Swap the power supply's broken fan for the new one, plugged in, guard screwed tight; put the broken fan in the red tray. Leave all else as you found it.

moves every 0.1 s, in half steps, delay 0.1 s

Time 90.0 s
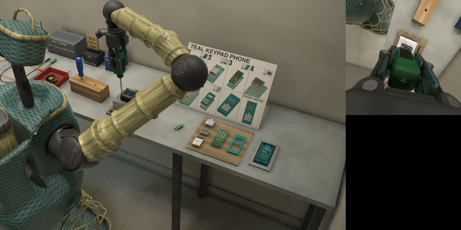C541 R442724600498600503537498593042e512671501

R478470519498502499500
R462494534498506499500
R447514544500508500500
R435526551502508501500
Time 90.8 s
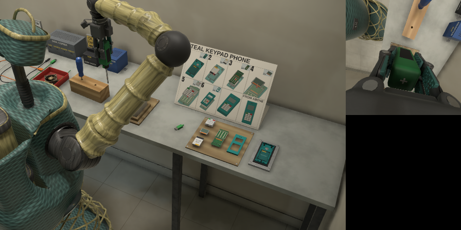C541 R421724618499600502546499589042e495659526

R434528553502510501500
R445522544502508501500
R460516533502506501500
R479506517
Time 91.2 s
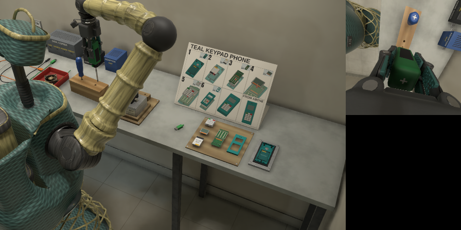C541 R408730629499600502552498585042e486656539

R495500505
R500498500
hold
R498500499
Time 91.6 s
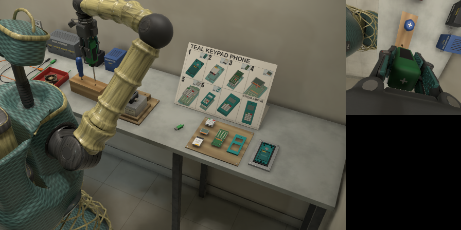C541 R407731631499600503553498585042e485656540

R499512498
R499526496
R499532498
R500534500
